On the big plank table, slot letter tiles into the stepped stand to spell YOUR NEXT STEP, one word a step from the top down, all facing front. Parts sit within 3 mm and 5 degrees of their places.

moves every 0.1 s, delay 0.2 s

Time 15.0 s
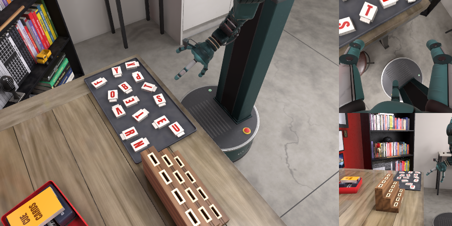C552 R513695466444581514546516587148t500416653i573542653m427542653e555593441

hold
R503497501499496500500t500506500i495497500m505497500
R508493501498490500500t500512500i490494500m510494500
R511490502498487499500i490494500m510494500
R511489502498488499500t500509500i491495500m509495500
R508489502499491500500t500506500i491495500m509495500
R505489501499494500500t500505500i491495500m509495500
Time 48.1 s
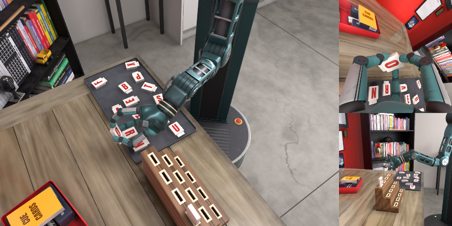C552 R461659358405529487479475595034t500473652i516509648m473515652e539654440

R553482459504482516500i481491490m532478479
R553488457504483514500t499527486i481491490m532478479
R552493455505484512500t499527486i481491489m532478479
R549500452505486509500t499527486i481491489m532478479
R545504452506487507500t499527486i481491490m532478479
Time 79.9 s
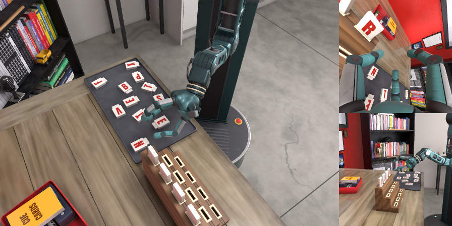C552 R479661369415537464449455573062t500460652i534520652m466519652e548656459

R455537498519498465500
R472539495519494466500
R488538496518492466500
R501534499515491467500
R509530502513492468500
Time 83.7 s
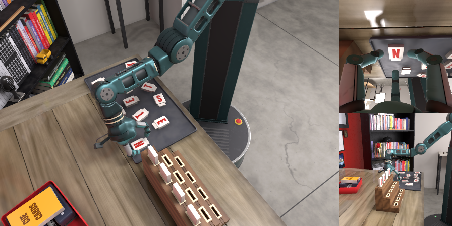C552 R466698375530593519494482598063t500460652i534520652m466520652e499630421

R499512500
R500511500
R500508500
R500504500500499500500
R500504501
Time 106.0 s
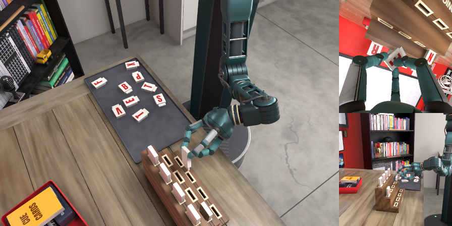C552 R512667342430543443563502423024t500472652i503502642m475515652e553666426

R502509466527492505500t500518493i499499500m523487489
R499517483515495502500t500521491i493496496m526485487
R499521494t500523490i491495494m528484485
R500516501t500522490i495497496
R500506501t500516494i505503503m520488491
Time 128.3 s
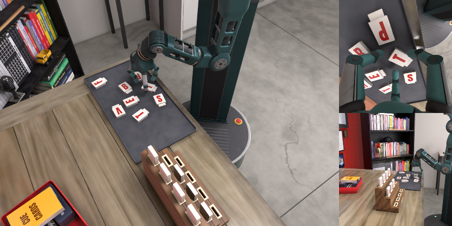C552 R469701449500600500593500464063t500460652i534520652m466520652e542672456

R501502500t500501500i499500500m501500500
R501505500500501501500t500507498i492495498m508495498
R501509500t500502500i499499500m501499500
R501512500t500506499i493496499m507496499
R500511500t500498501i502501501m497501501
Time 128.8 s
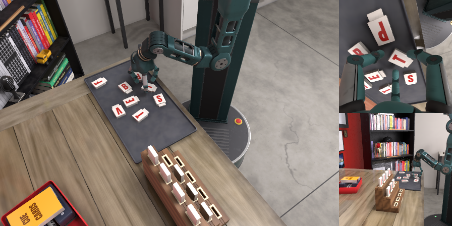C552 R469702449499600500593501463053t500465651i530517651m470517651e544673457

R500508500i502501501
hold
hold
Rt500503500i499500501m501499501
Rt500508500i494497501m506496501
Rt500512500i491495501m509495501
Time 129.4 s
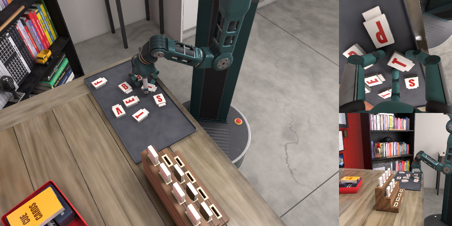C552 R469705449499600500593501463055t500463652i530517652m469518652e545673457

Rt500512500i490494500m510494500
Rt500501500i497498499m503498499
Rt500506496i487492493m514492493
Rt500514492i475485486m525485486
Rt500522488i467481480m533481480
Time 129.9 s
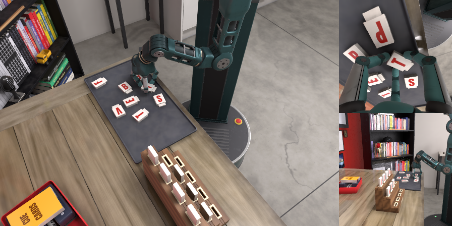C552 R469705449499600500593501463041t500474652i527515653m474515653e545673457

Rt500518491
Rm532482480
R500501500t500515492
R500495500i468482480
R500488500
R500480500500500500500
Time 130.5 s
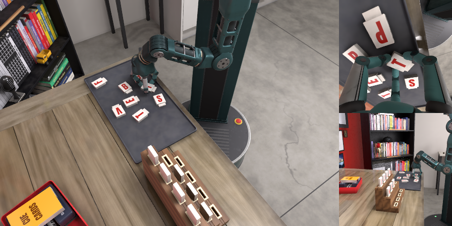C552 R469705449499600500593501463035t500480649i525515651m475514651e545673457

R500477500
R500484500
hold
R500499500
Ri467483480m532483480
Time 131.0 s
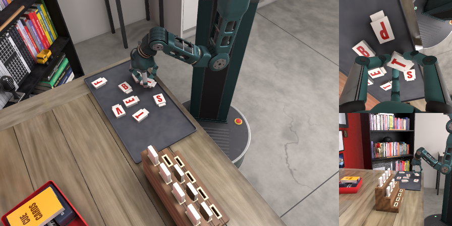C552 R469697449499600500593501463035t500480649i525515651m475514651e541672456

R500499498i467483480m533483480
R501494486500499505500i467483480m533483480
R503488472501497511500t500514493i467483480m533483480
R511483458501492518500i467483480m533483480
R518481449501488523500i467483480m533483480
R520481443499487528500i467483480m533483480
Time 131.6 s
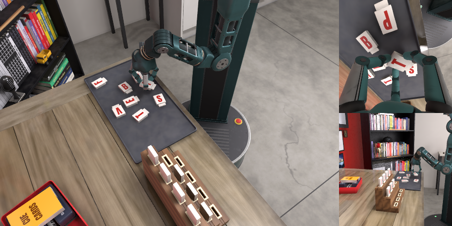C552 R469694442489599501593510465035t500480649i525515651m475514651e543672456

R516483440498487531500i467483480m533484480
R512486438497488531500i467483480m533484480
R510488436496488530500i466483480m533484480
R514487436496486528500i466484480m533484480
R520485438497484526500i466484480m533484480
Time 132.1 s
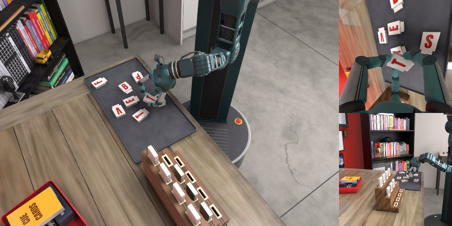C552 R476685412443582494581556484035t500480649i525515651m475514651e553672466

R526482443499483527500i466484480m533484480
R527479446499483528500i466484480m533484480
R525477446498484530500i466484480m534484480
R521477445496484531500i466484480m534484480
R519483444496484529500i466484480m534485480
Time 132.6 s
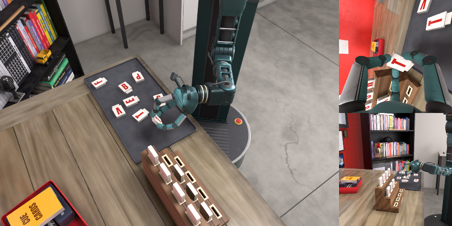C552 R487673378414541469542591501035t500480649i525515651m475514651e548673462

R516489445496485526500i466484480m534485480
R513497453496488519500i466484480m534485480
R509505465497490513500i466485480m534485480
R505514482i466485480m534485480
R501519494i466485479m534485479
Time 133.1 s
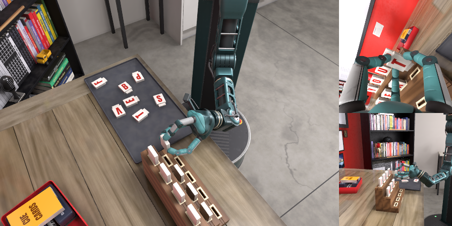C552 R494668354414505449505600501035t500480649i525515651m475514651e548672450

R500514500500499500500i465485479m534485479
Ri465485479m534485479
Rt500513494i465485480m534485480
Ri465485480m534485480
Ri465485479m534485479
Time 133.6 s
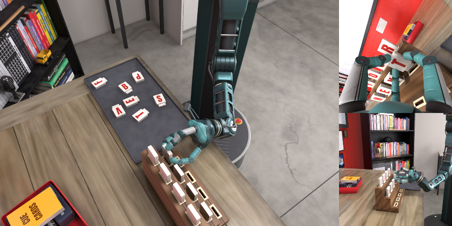C552 R495673351416501446501600501035t500480649i525514651m475514651e547672445

Ri465485479m534485479
R499501500501500499500i465485479m535485479
R499503500501501498500i465485479m535485479
R499504499502501498500i465485479m535485479
R499504499i465485479m535485479
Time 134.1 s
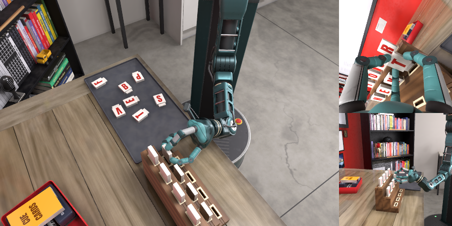C552 R495674351416503446502600501035t500480649i525514651m475514651e547672446

R499505499501500499500i465485479m535485479
R499506500i465485479m535485479
R500507500t500513494i465485479m535485479
R500507500i465485479m535485479
R500508500i465485479m534486480
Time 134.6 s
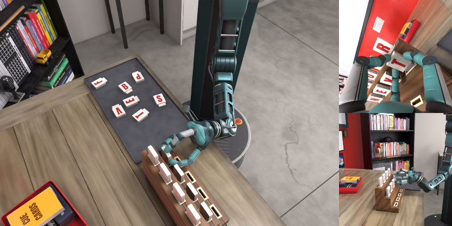C552 R494676351416505447504600503035t500480649i525514651m475514651e547672445

R499505500i465485479m535486479
Ri465485479m535486479
Ri464485479m535485479
R500501500i464485478m535486479
Rt500512494i464485478m535486479
Ri464485478m535486479
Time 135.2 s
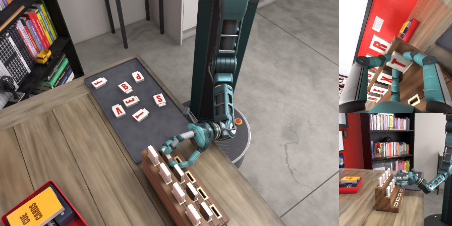C552 R495679351416505447504600503035t500480649i525514651m475514651e547672444

Rt500506498i480492492m519492492
Rt500501500i499500500m501500500
Rt500499500i501500500m499500500
Rt500499500i501501500m499501500
Rt500498500i501501500m499501500
Rt500498500i501501500m499501500
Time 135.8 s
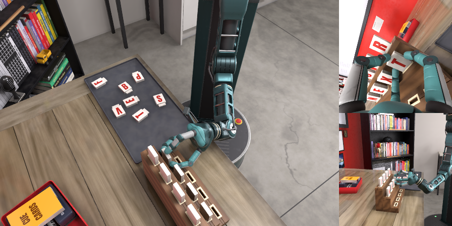C552 R495679351416505447504600503040t500478650i527516652m473515652e547671444

Rt500496500i502501500m498501500
Rt500497499i502501499m498501499
Ri501501500
Rt500499500i499500500m499500500
R500499500t500494502i502501501m496502501
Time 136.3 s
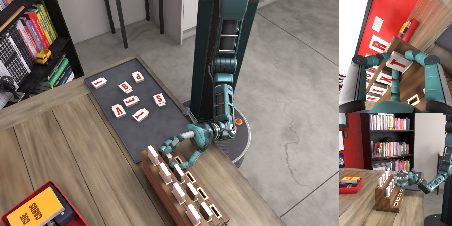C552 R494679351416505447504600503045t500474649i529517651m471517651e547672444

R500498500t500492502
R502497502t500492502i503502500
R507496505t500495501i502501500
R513495509t500497501
R519493512
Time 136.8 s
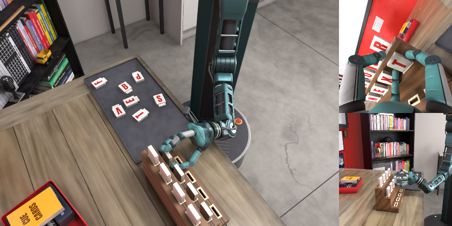C552 R495678351416505447504600503055t500465651i531518652m468519652e547672444

R515492518494501496500
R503490527484502489500
R489490534474503482500
R480490538465503477500
R477491537460504475500
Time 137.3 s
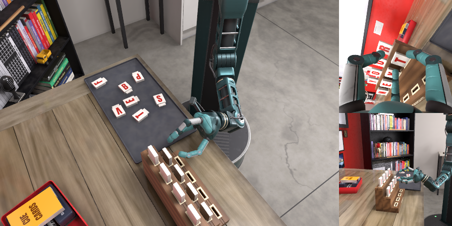C552 R499674362415506447518597483057t500463652i532518652m468519652e548673454

R477492536458505476500
R478493533457506478500
R479494531456507479500
R480496529455509480500
R481497527455510481500
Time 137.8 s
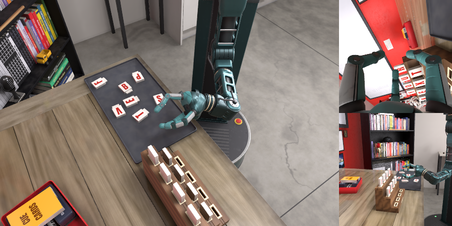C552 R489670379414503449544554429057t500463652i532518652m468519652e548673461

R482499526455512483500
R484501525456513484500
R485503524456515485500
R485505523456517485500
R486508521456518486500
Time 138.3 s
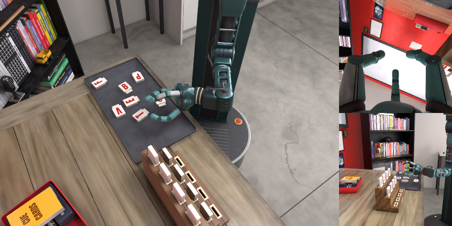C552 R479670395405496470529465411057t500463652i532518652m468519652e548673461

R488511520457520486500
R489512520458522486500
R490513519459523487500
R492514519459525487500
R494515518460527487500
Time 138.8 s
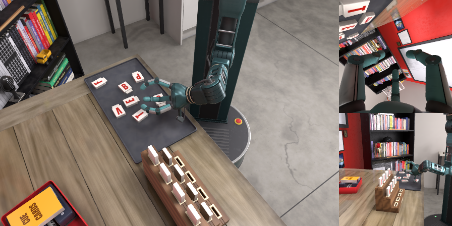C552 R473675405400507502493413452057t500463652i532518652m468519652e548673457

R495515518461528488500
R496516518463529488500
R498515519464531488500
R500514520465533488500
R502513520466534488500
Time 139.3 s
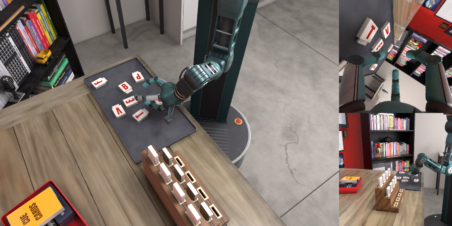C552 R471683415414540533469409527057t500463652i532518652m468519652e545672453

R504512519467535488500
R506510519468535488500
R508508518469536488500
R510507518470537487500
R511506516471538487500
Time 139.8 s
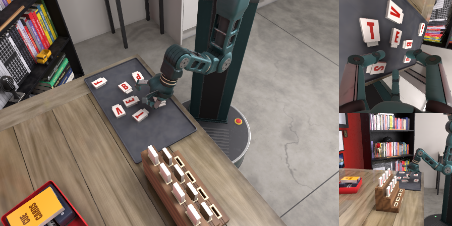C552 R474691426455580539495454589057t500463652i532518652m468519652e543672454

R512504514473538487500
R512503512474537487500
R511504510477533488500
R509507507481527490500
R506512504488518494500
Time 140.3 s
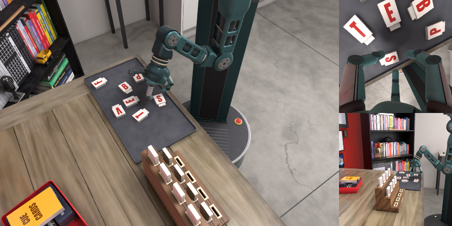C552 R481693432491599514545491589057t500463652i532518652m468519652e545673457

R502518502
R501518501499502500500
R500510500
hold
hold
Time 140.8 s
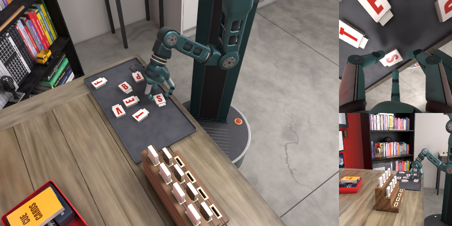C552 R483700433500600500563500578057t500463652i532518652m468519652e551673459

hold
R500503500
R501506499500499499500
R501510499
R500512499
R500511500
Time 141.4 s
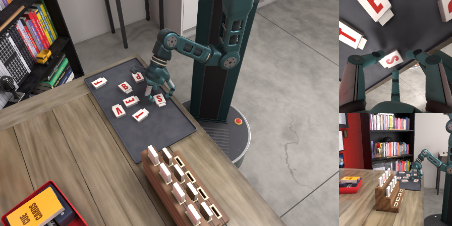C552 R483702433500600500562500578057t500463652i532518652m468519652e552673459

R500508500
R500504500
hold
Rm500500501
Rt500502501i499499501m501499501
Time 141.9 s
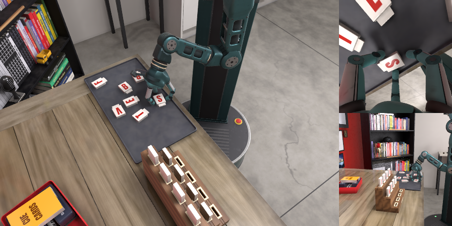C552 R483705433500600500562500578057t500463652i532518652m468519652e554672459

Rt500508501i494496501m506496501
Rt500512500i491495500m510494500
Rt500513500i490494500m511494500
Rt500503500i491495500m507496500
Rt500510496i490494496m513492495
Rt500521489i480488487m526485486
Rt500529484i473484480m535480478
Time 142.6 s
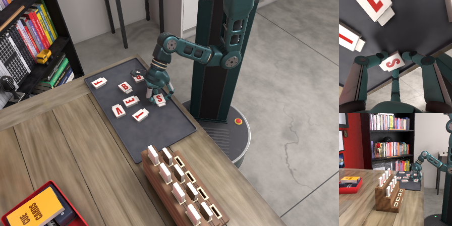C552 R483705433500600499562500578040t500471654i521512653m472516653e554672459

R500502501i475486483
R500496501t500527486i477487485
R500489500m533481480
R500480500
R500477500
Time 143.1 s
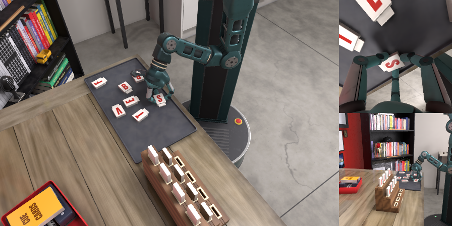C552 R483704433501600500562500578036t500473652i518510649m474515652e553673459

R500484500
hold
R500499500i478487486m533480479
hold
R501499498501500501500
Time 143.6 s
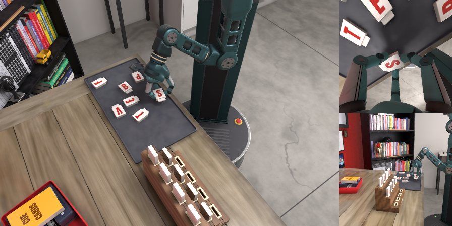C552 R483697433500600500562500578036t500473652i518510649m474515652e550673458

R505495485502496504500
R510489469503491509500i478488487m533479479
R516486454505485514500m533479479
R522485445507481517500m533479479
R524488441508479519500m533479479
